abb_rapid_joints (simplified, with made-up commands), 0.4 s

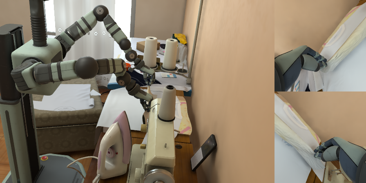R joints 111 16 67 93 61 26 -13, 597 -60 103, 16 0 -99, 99 -2 16, 0, tips 12 33 105, 21 43 105, 5 44 105, -8 36 47. L joints 136 24 15 105 15 14 -22, 597 239 103, 16 0 -99, -99 3 -16, 0, tips 13 -30 105, 20 -40 105, 4 -40 105, -9 -36 47. Torso joints 623. Camera 608 -1264 811, -5 89 -45, 99 9 6
T_ROB_R: MoveAbsJ [110.7,16.4,66.8,93.5,61.4,26.4,-13.2], v10, fine, tool0;
T_ROB_R: g_MoveTo 0.0;
T_ROB_R: Set_thumb [12.2,33.4,104.8];
T_ROB_R: Set_index [20.6,42.7,105.4];
T_ROB_R: Set_middle [5.0,44.3,105.0];
T_ROB_R: Set_ring [-8.4,35.9,47.0];
T_ROB_L: MoveAbsJ [136.4,24.3,15.3,104.8,14.7,13.6,-21.8], v10, fine, tool0;
T_ROB_L: g_MoveTo 0.0;
T_ROB_L: Set_thumb [12.9,-30.1,104.7];
T_ROB_L: Set_index [20.3,-39.8,104.8];
T_ROB_L: Set_middle [4.2,-40.4,105.4];
T_ROB_L: Set_ring [-8.8,-36.4,46.8];
Set_torso [622.7];

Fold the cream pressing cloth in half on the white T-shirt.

T_ROB_R: MoveAbsJ [106.7,15.7,64.0,108.4,67.2,45.6,3.3], v200, fine, tool0;
T_ROB_R: g_MoveTo 0.3;
T_ROB_R: Set_thumb [14.3,47.4,99.4];
T_ROB_R: Set_index [18.4,36.1,103.1];
T_ROB_R: Set_middle [4.6,39.7,102.9];
T_ROB_R: Set_ring [-8.4,36.0,47.0];
T_ROB_L: MoveAbsJ [133.5,30.9,11.9,119.1,5.9,37.7,-29.8], v200, fine, tool0;
T_ROB_L: g_MoveTo 0.6;
T_ROB_L: Set_thumb [13.7,-42.9,99.8];
T_ROB_L: Set_index [18.2,-35.0,102.9];
T_ROB_L: Set_middle [4.2,-34.1,101.9];
T_ROB_L: Set_ring [-8.7,-35.9,47.0];
